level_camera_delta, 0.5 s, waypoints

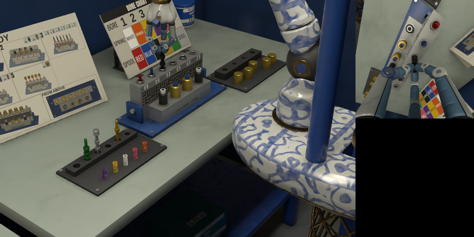R -53 734 1628, -1 100 -1, -79 0 62, 4, tips 0 -9 146, 8 4 146, -10 5 146. Base. Camera 938, 0 52 86, 100 1 0

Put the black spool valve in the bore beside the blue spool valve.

R500544500501501499497t500504498i494496497m507496496 B500499500
